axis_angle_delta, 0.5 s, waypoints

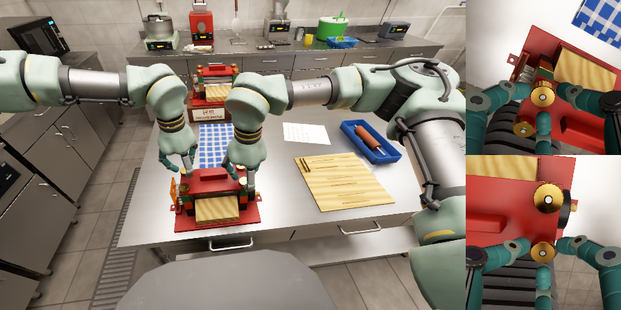R 418 -80 164, 0 0 -100, -42 -91 0, 33, tips 0 -25 146, 21 12 146, -21 12 146. L 477 86 165, 0 0 -100, 83 -56 0, 33, tips 0 25 146, 21 -12 146, -21 -12 147. Base. Head -7 45. Camera 108 -10 570, 70 -9 -71, -12 -99 0

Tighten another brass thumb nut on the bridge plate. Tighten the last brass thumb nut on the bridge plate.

right position: 0.0 0.0 -0.5; rotation: 0.00 0.00 1.00 76.9; gripper: 3.3; thumb: 0.0 0.0 0.0; index: -0.1 0.0 -0.1; middle: 0.0 0.0 0.0
left position: 0.0 0.0 -0.5; rotation: 0.00 0.00 1.00 77.1; gripper: 3.3; thumb: 0.0 0.0 0.0; index: 0.0 0.0 0.0; middle: 0.0 0.0 0.0
base: 0.0 0.0 0.0
